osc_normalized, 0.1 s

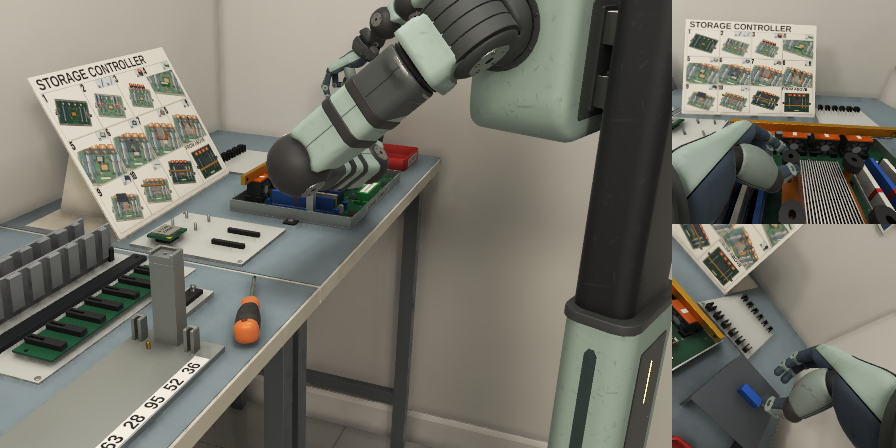R 673 -249 137, 1 -1 -100, 94 35 1, 28, tips 13 19 104, 20 60 106, 5 59 105, -8 34 55. L 525 19 61, 53 -56 -64, -72 -69 1, 3, tips 12 -31 103, 13 -57 105, 6 -38 53, -9 -36 47. Base. Camera -434 1052 481, 61 -71 -36, -75 -66 2

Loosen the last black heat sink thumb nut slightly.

[0.000, 0.000, 0.000, 0.000, 0.000, 0.000, 0.29, 0.000, 0.000, 0.000, 0.000, 0.000, 0.000, 0.000, 0.000, 0.000, 0.000, 0.000, 0.000, 0.000, 0.000, 0.000, 0.000, 0.000, 0.000, 1.00, 0.000, 0.000, 0.000, 0.000, 0.000, 0.000, 0.000, 0.000, 0.000, 0.000, 0.000, 0.000, 0.000, 0.000, 0.000]
